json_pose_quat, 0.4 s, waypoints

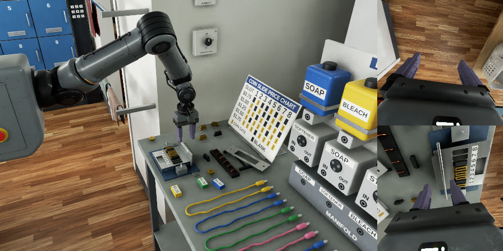R 78 -662 101, 1 0 -100, -5 100 0, 47. L 579 58 34, 0 0 -100, 0 100 0, 94. Base. Camera -916 -289 786, 80 -31 -51, -37 -93 -1
{"right": {"position": [0.078, -0.662, 0.101], "rotation": [0.004, -0.026, 1.000, 0.000], "gripper": 0.047}, "left": {"position": [0.579, 0.058, 0.034], "rotation": [0.000, 0.000, 1.000, 0.000], "gripper": 0.094}, "base": [0.000, 0.000, 0.000]}

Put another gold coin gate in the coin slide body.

{"right": {"position": [0.162, -0.776, 0.060], "rotation": [-0.002, -0.032, 0.999, -0.001]}}
